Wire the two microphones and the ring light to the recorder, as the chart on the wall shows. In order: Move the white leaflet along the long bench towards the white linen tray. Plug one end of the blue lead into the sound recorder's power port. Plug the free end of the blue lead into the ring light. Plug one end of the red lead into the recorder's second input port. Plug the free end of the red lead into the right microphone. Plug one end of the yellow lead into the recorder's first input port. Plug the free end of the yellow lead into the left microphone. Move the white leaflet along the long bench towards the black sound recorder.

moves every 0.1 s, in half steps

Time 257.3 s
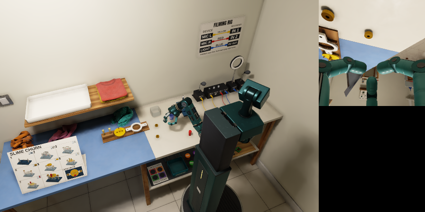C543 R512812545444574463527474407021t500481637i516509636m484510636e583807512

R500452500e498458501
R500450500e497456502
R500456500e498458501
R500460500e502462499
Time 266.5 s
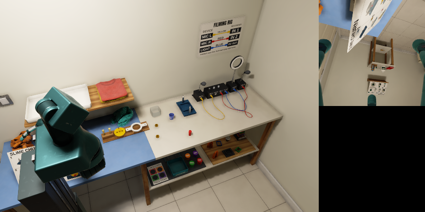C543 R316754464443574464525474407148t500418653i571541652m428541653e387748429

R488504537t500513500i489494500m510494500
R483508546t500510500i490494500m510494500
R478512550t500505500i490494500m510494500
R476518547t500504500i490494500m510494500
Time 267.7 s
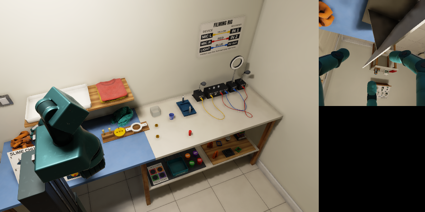C543 R307770481443574464525474407075t500448653i537521653m463521653e384739436

Rt500511500i496498500m504498500
Rt500511500
Rt500506499i490494498m510494498
Rt500501500i499500500m501500500
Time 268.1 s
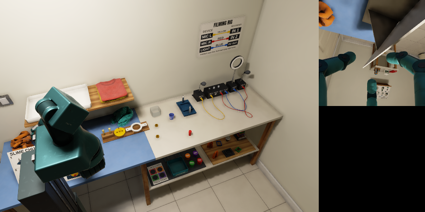C543 R307770481443574464525474407057t500460652i530517652m470517652e384739436

R499504493500498500500t500502500
R502512476500494500500
R500520462500492500500
R502530460500492500500
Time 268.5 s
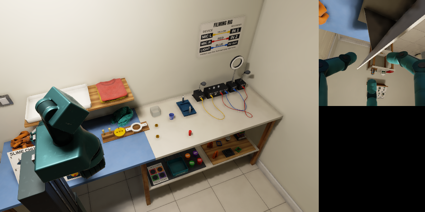C543 R307773476445574462529474408060t500461653i533519653m467519653e385742433

R506536465
R508542471
R507542477
R506536482
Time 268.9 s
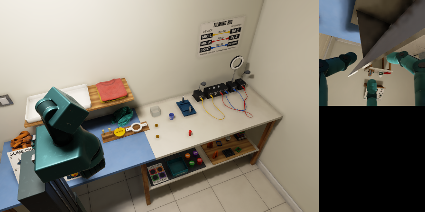C543 R308782470445574461530474408060t500461653i533519653m467519653e387749428

R504526489t500504500i496498500m504498500
R502514496t500505500i495497500m505497500
R500506503t500505500
R498504507t500505500i495497500m505497500
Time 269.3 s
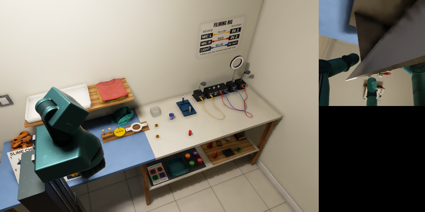C543 R309785469445574461530474408050t500466653i529516653m471516653e388751426

R498504507t500505500i495497500m505497500
R498502507t500505500m505497500
R499502506t500505500i495497500m505497500
R499502506t500505500i495497500m505497500
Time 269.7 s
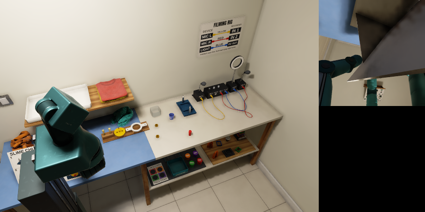C543 R308786470445574461530474408039t500472653i524514653m476514653e388750427

Rt500505500i495497500m505497500
Rt500505500i495497500m505497500
R500500500t500505500i495497500m505497500
Rt500505500i495497500m505497500
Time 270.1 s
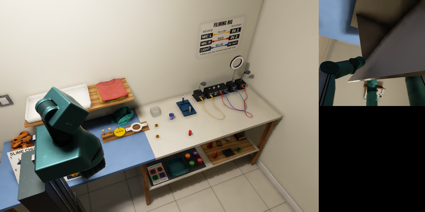C543 R308786471445574461530474408026t500479653i519511653m483510653e388750428

Rt500505500i494497500m505497500
Rt500505500i494497499m505497500
Rt500505500i494496499m505497500
Rt500505500i494496499m505497500
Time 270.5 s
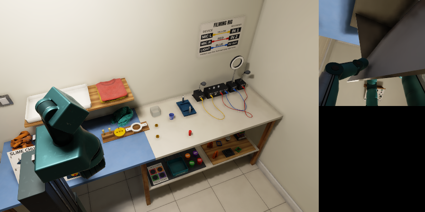C543 R308786471445574461530474408013t500485653i514508653m488507653e387750428

Rt500505500i494497500m505497500
Rt500505500i494497500m505497500
R500500497t500501499i494496499m506497499
R501496492t500500499i493496498
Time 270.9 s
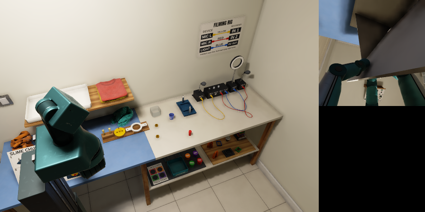C543 R308786470445574461530474408005t500486653i510505654m494504653e388750427

R505492483t500509495i488493493m509495494
R507488474t500520490i479488484m519489485
R511482466t500528484i470483474m528484475
R514476456t500527484i470483474m528484475
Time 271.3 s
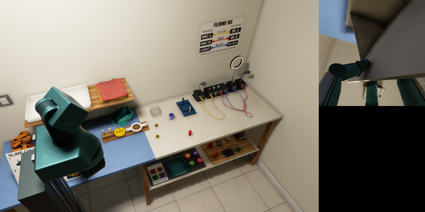C543 R310783464445574461530474408000t500489652i507504652m496502651e389753424

R515466455
R512454463
R507444477t500525484
R503438488
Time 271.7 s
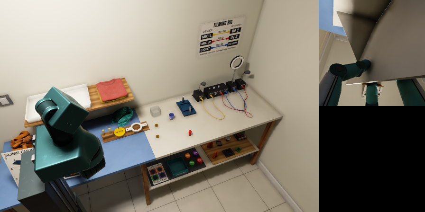C543 R313774457445574462530475408000t500489652i506504652m496502651e390756420

R502436493
R503436495
R501438494
R501448494
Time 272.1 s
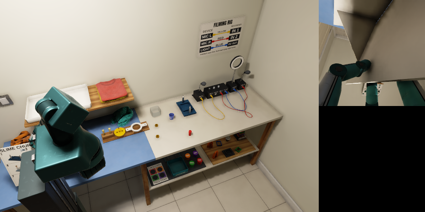C543 R313759456445574462530475408000t500489652i506504652m496502651e387752423

R502456496
R502466496
R502474499
R502488499
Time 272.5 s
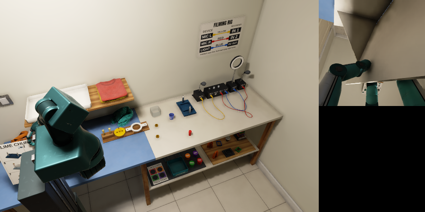C543 R313753455445574461530474408000t500489652i506504652m496502651e385749426

hold
hold
hold
B503500500
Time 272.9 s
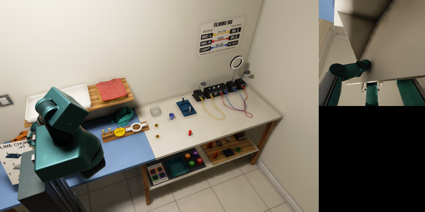C543 R313753455445574461530474408000t500489652i506504652m496502651e385749426

B507500500
B512500500
B516500500
B520500500
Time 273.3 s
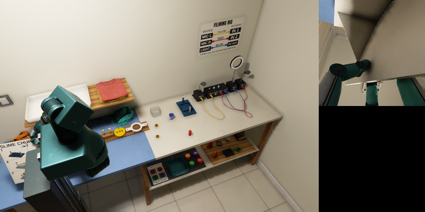C543 R317753457445574461530474408000t500489652i506504652m496502651e389749427

B523500501
B527500501
B531500501
B535500501
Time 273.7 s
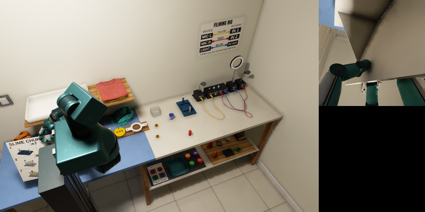C543 R330753462446574461530474408000t500489652i506504652m496502651e400749431

B539500501
B543500501
B546500501
B548500501
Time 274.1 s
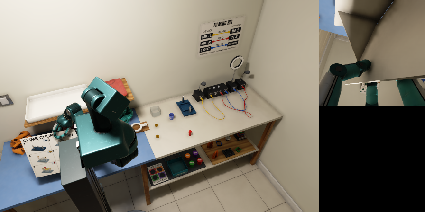C543 R348753468446574461531474408000t500489652i506504652m496502651e417749438

B552500501
B555500501
B557500501
B560500501
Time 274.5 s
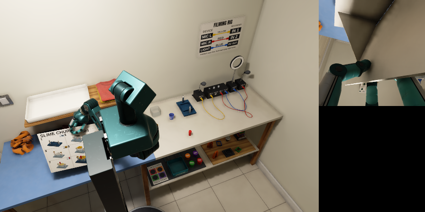C543 R371753477446574461531474408000t500489652i506504652m496502651e440749447

B563500501
B565500501
B567500501
B568500502
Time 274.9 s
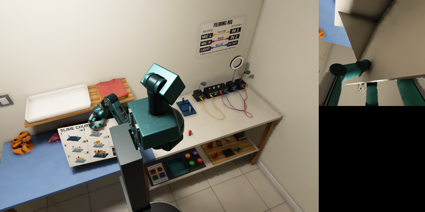C543 R398753487446574461531474409000t500489652i506504652m496502651e466749457

B570500502
B572500502
B572500501
B574500501
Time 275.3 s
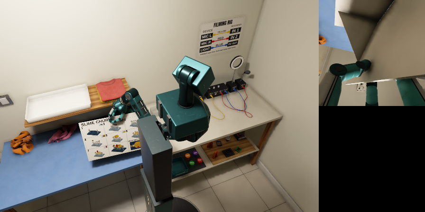C543 R427753498446574460532474409000t500489652i506504652m496502651e495749468

B575500502
B574500502
B574500502
B575500501
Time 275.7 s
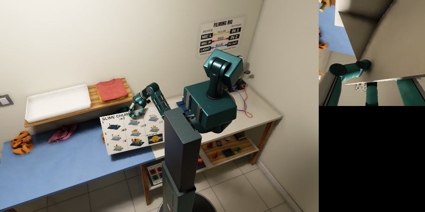C543 R458753510446574460532474409000t500489652i506504652m496502651e526749480

B574500501
B573500501
B572500502
B572500502
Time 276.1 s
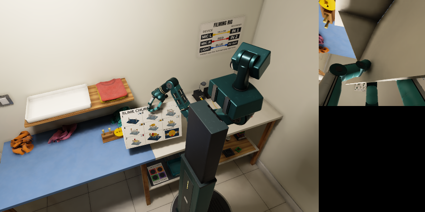C543 R488753522446574460532474409000t500489652i506504652m496502651e556749492

B571500502
B569500501
B568500501
B565500501
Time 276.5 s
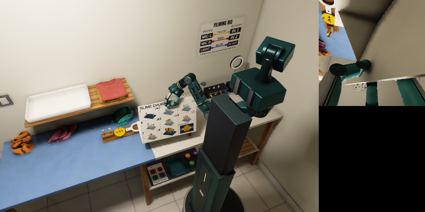C543 R516753533446574460533474409000t500489652i506504652m496502651e584749504

B563500502
B561500502
B559500501
B557500501
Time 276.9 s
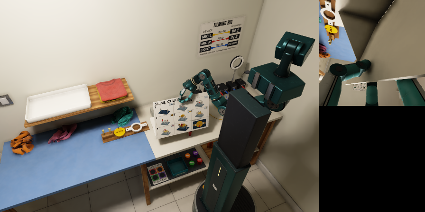C543 R540753543447574460533474409000t500489652i506504652m496502651e610749514

B553500501
B550500501
B547500501
B544500501
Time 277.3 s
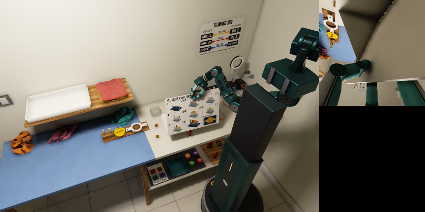C543 R560753551447574459533474409000t500489652i506504652m496502651e630749523

B540500501
B536500501
B533500500
B530500500
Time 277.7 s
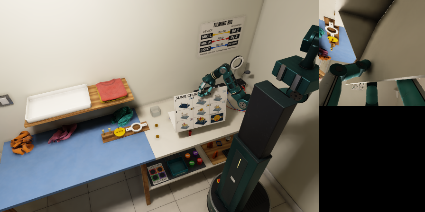C543 R573753556447574459533474409000t500489652i506504652m496502651e645749529

B526500500
B521500501
B517500501
B513500500
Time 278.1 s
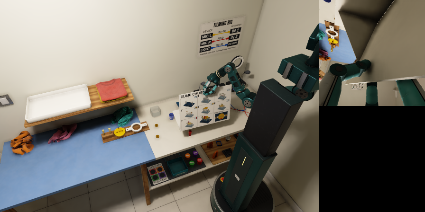C543 R582753560447574459534474409000t500489652i506504652m496502651e654749533

B509500500
B505500500
hold
hold
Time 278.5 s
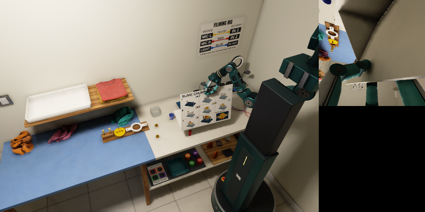C543 R584753561447574459534474409000t500489652i506504652m496502651e657749534

hold
R512498503
R529498511500502500500
R544498517
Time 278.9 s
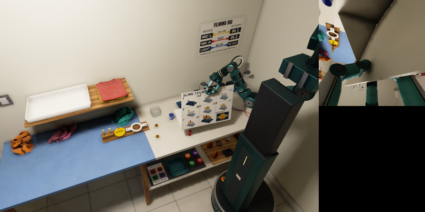C543 R588753562446574460533474409000t500489652i506504652m496502651e658750534

R557498521500504500500
R568498525500504500500
R576500529500504500500
R581500533499504498500
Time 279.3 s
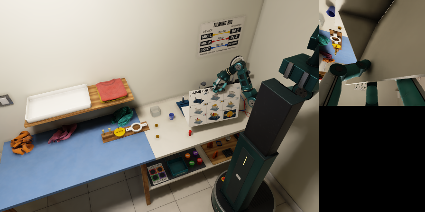C543 R601753568445574462530475408000t500489652i506504652m496502651e666753537

R583500532499504498500
R582502530500504500500
R580502531500504500500
R580502531500504500500
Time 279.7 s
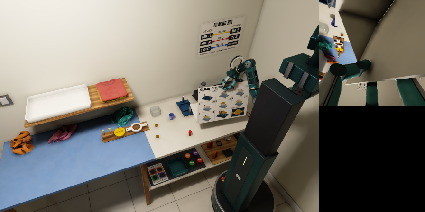C543 R621754576444574464527475407000t500489652i506504652m496502651e676756540

R580506531500504500500
R580510531499504498500
R580512531499504498500
R579518530500504500500
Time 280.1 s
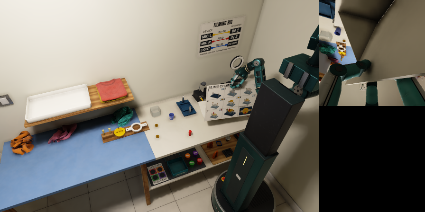C543 R639756583443574465523474406000t500489652i506504652m496502651e687757543

R576524529500506500500
R571534529
R565544525500504500500
R553550519500504500500
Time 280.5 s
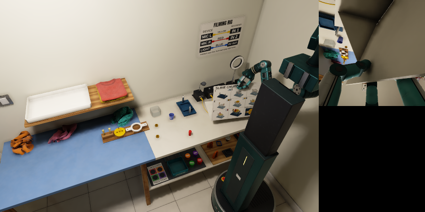C543 R654765589441574467520474406000t500489652i506504652m496502651e696760541

R540552515502504499500
R526548510
R515542506500502500500
R508536501
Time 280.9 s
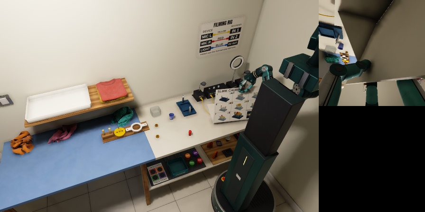C543 R659776591441574468519474405000t500489652i506504652m496502651e700763537

R505528503
R500518513496500498500
R497512522493500498500
R495508529492500499500
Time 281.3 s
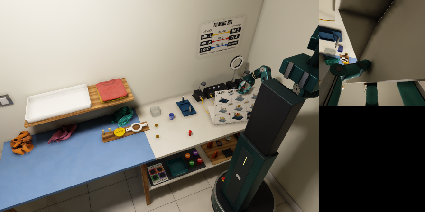C543 R659779594441573466519471406000t500489652i506504652m496502651e700762538

R496506531490500497500
R498506530490500497500
R498508527492502499500
R497510525492502499500
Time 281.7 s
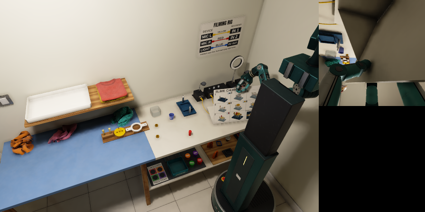C543 R658782600442571461518464408000t500489652i506504652m496502651e699757545

R497510525493500498500
R497510522494500499500
R498508517494500499500
R502504509
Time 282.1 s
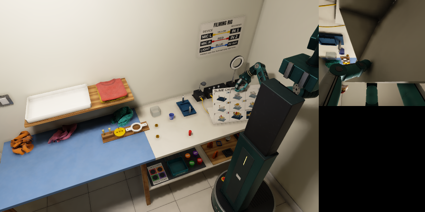C543 R657784605443569457518459411000t500489652i506504652m496502651e698752550

hold
hold
hold
R500506510497500500500
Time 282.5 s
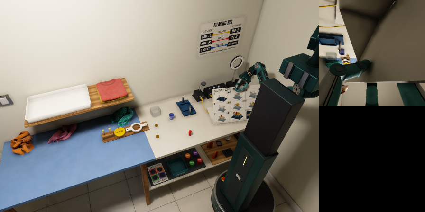C543 R657784605443569457517459411000t500489652i506503652m496502651e698752550

R499510518493500498500
R500508513494500499500
hold
hold
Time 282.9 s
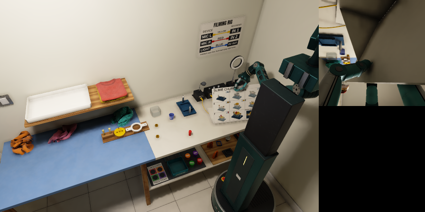C543 R657784608443568454517456412000t500490652i506503652m496502651e698748554

R504504499
hold
hold
R501500502
hold
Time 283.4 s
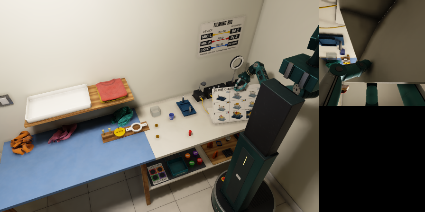C543 R657784607443568455517456412000t500490652i506503652m496502651e698749554

hold
hold
R500500500
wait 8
Rt500514492i483490488m517490488
Rt500501499i498499499m502499499
Rt500499500i501500500m499500500
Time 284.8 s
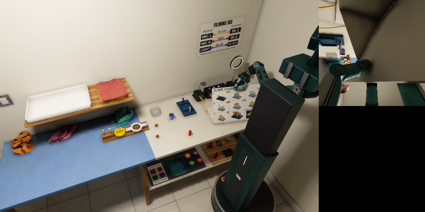C543 R656784607443568455517456412001t500488652i507504652m495503652e698749553

Rt500499500i501501500m499501500
Rt500499499i501501499m499501499
Rt500498499i501501499m498501499
Rt500492500i508505500m490506500
Rt500487500i513508500m485509500
